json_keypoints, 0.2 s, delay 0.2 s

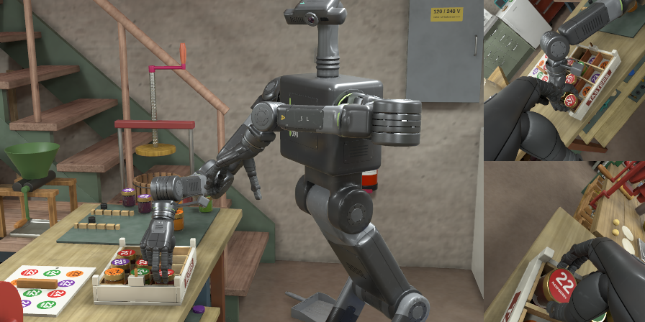R 502 40 70, 0 0 -100, 57 82 0, 44, tips 16 16 124, 24 75 125, 7 76 125, -10 43 56, -22 42 51. L 347 149 292, 0 0 -100, -57 82 0, 96, tips 15 12 123, 21 -106 124, 4 -106 125, -13 -107 122, -28 -104 102. Base. Camera 1011 1564 740, -42 -88 -23, -90 44 -2
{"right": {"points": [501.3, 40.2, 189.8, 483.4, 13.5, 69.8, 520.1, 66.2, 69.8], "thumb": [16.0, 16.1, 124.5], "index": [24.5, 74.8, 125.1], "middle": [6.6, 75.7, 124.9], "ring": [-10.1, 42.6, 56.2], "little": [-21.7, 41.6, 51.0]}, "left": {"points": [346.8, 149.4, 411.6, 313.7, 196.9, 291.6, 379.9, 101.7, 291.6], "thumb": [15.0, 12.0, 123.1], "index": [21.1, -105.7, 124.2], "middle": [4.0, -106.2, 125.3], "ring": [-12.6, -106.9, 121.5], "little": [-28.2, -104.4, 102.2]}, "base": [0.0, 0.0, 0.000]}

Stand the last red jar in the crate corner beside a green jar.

{"right": {"points": [501.5, 39.8, 191.8, 482.9, 12.1, 71.9, 520.8, 66.4, 71.7], "thumb": [16.0, 14.5, 124.5], "index": [24.5, 76.6, 125.2], "middle": [6.6, 77.5, 125.0], "ring": [-10.3, 42.8, 56.0], "little": [-21.0, 40.8, 51.6]}, "left": {"points": [347.3, 149.3, 411.4, 314.1, 197.0, 291.4, 380.3, 101.8, 291.3]}}
